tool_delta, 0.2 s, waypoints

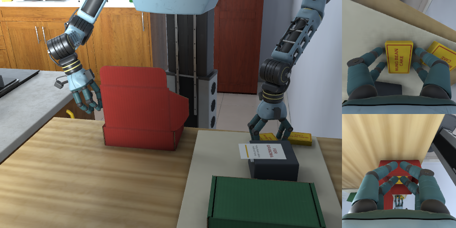R -273 514 1122, 37 93 -7, 21 0 98, 3, tips 18 -10 131, 19 9 131, -19 10 131, -19 -9 131. L 283 586 1002, 0 100 0, 99 0 15, 64, tips 18 40 131, 19 -41 131, -19 -40 131, -19 40 131. Base. Camera 616, -2 44 90, 100 3 0

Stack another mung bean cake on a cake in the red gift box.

R500500500500500500499t500499500i500500500m500500500r500500500 L500500501500500500494t500495500i500505500m500505500r500495500 B500500500
